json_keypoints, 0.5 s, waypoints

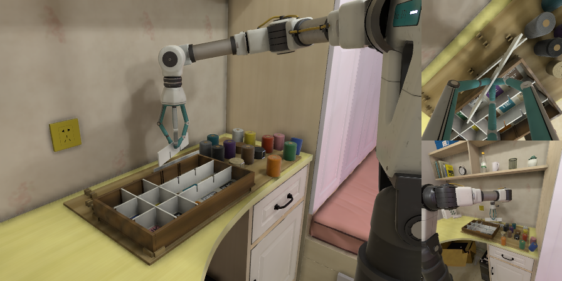R 591 -405 123, 0 0 -100, -100 7 0, 0, tips 0 -8 199, 5 4 199, -3 4 199. Base. Camera 199 515 494, 26 -91 -34, -96 -28 0
{"arm": {"points": [590.3, -405.0, 243.0, 600.9, -405.8, 123.0, 580.9, -404.4, 122.9], "thumb": [0.0, -8.2, 198.9], "index": [4.9, 3.7, 198.5], "middle": [-3.3, 3.5, 198.6]}, "base": [0.0, 0.0, 0.000]}

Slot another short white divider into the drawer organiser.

{"arm": {"points": [539.7, -333.1, 243.8, 552.2, -324.0, 123.8, 527.0, -340.9, 123.7], "thumb": [0.0, 6.2, 193.6], "index": [-11.1, -6.3, 191.3], "middle": [12.6, -7.4, 189.9]}, "base": [-0.2, 0.0, 0.000]}
